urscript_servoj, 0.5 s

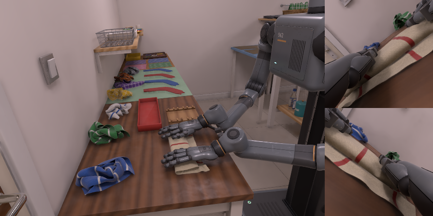R joints 3 15 -45 90 -47 -44 73, 553 -42 767, 44 2 -90, 90 3 44, 27, tips 57 103 73, 33 140 100, 6 153 101, -22 144 97. L joints -2 26 -39 97 -43 -41 76, 549 139 768, 44 1 -90, -90 -3 -44, 27, tips 54 -104 74, 33 -142 96, 6 -153 102, -22 -144 97. Torso joints 663. Base. Camera 632 783 1325, -1 -91 -41, -100 5 -8
servoj([0.0464, 0.2561, -0.7809, 1.5706, -0.8235, -0.7702, 1.2807]) # right
rq_move(184) # right
set_thumb([0.057, 0.103, 0.073]) # right
set_index([0.033, 0.140, 0.100]) # right
set_middle([0.006, 0.153, 0.101]) # right
set_ring([-0.022, 0.144, 0.097]) # right
servoj([-0.0410, 0.4528, -0.6877, 1.6934, -0.7474, -0.7093, 1.3180]) # left
rq_move(184) # left
set_thumb([0.054, -0.104, 0.074]) # left
set_index([0.033, -0.142, 0.096]) # left
set_middle([0.006, -0.153, 0.102]) # left
set_ring([-0.022, -0.144, 0.097]) # left
set_torso([0.663])
set_base([0.000, 0.000, 0.0000])

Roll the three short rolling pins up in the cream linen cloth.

servoj([-0.0151, 0.2694, -0.7978, 1.6254, -0.8631, -0.7842, 1.2863]) # right
rq_move(185) # right
set_thumb([0.055, 0.103, 0.073]) # right
set_index([0.033, 0.142, 0.096]) # right
set_ring([-0.022, 0.144, 0.098]) # right
servoj([-0.1078, 0.4636, -0.6911, 1.7472, -0.7906, -0.7138, 1.3290]) # left
set_thumb([0.052, -0.105, 0.074]) # left
set_ring([-0.022, -0.145, 0.097]) # left
set_base([0.000, 0.000, 0.0001])
